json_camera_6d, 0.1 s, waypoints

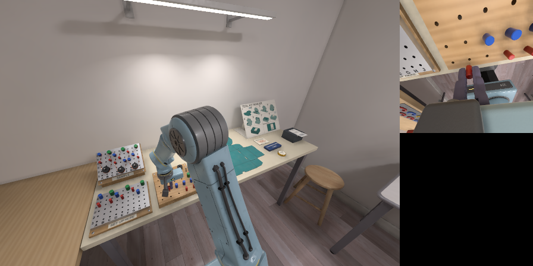R -154 264 643, 0 86 50, 91 -21 36, 10. Camera 610, 0 -87 -50
{"arm": {"position": [-0.154, 0.264, 0.643], "rotation": [-0.418, -0.456, 0.785, 0.908, -0.212, 0.360], "gripper": 0.010}}

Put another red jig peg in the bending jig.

{"arm": {"position": [-0.250, 0.272, 0.624], "rotation": [-0.417, -0.453, 0.788, 0.909, -0.209, 0.362], "gripper": 0.000}}
